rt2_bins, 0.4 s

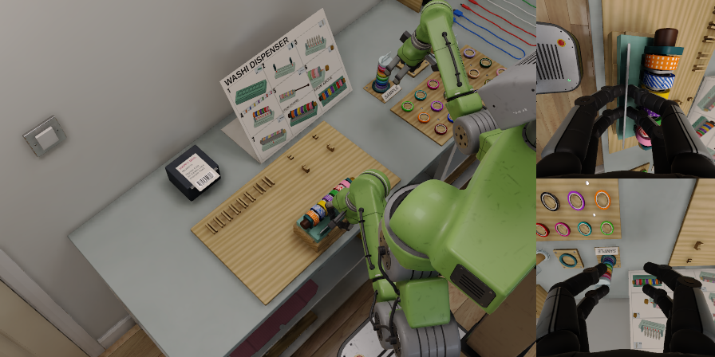R 543 -386 211, 28 0 -96, -1 100 0, 50, tips 19 -33 147, 18 33 147, -18 33 147, -18 -34 147. L 371 45 100, 32 -1 -95, 95 4 32, 0, tips 18 7 146, 18 -6 147, -18 -7 146, -18 6 146. Base. Camera -86 640 1462, 42 -33 -84, -68 -74 -5

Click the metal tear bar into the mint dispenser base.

0 128 128 128 128 128 128 154 128 128 128 128 128 128 128 128 128 128 128 128 128 128 127 130 128 129 254 128 134 132 128 118 134 128 119 133 128 136 133 128 128 128
